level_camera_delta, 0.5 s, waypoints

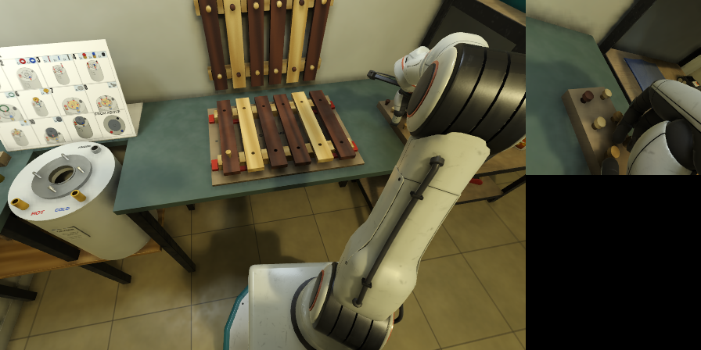R 497 576 657, 13 99 -5, 70 -6 72, 11, tips 24 44 155, 25 90 157, 9 61 105, -14 57 94, -31 55 84. Camera 604, 0 82 58, 100 0 0

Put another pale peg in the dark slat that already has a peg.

R498500499500500500499t500500500i500500500m500501500r500500500l500500500
